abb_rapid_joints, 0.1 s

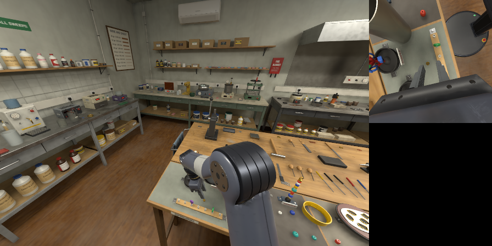R joints -33 38 85 -18 71 -43, 444 171 99, -3 -37 -93, -99 10 -1, 31. Torso joints 514. Base. Camera 30 175 709, 87 20 -46, 23 -97 0
MoveAbsJ [-32.9,37.6,85.5,-18.0,71.2,-43.0], vmax, fine, tool0;
g_MoveTo 31.0;
Set_torso [513.6];
Set_base [0.0,0.0,0.0];

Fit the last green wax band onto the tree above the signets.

MoveAbsJ [-30.2,36.5,91.8,-16.8,67.9,-37.2], vmax, fine, tool0;
